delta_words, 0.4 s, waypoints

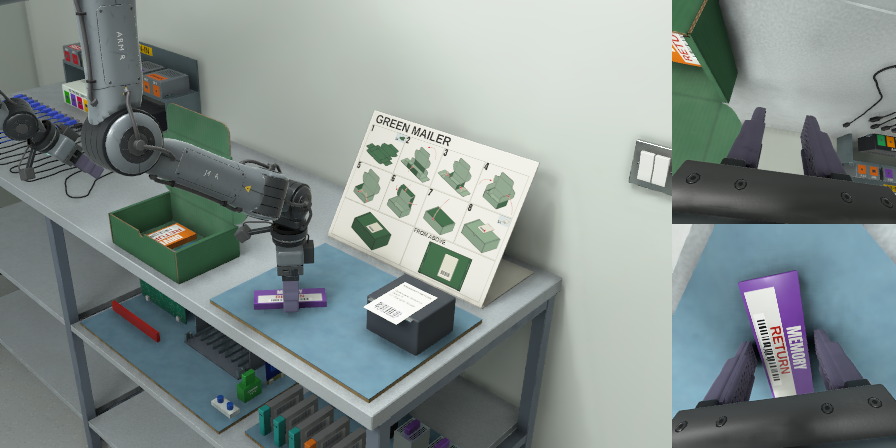R -83 828 1276, 0 100 0, -8 0 100, 64. L -549 708 1611, 48 73 49, -72 1 70, 40. Base. Camera 1701, 0 47 89, 100 -1 0

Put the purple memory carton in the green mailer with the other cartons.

R close 4 B500500500
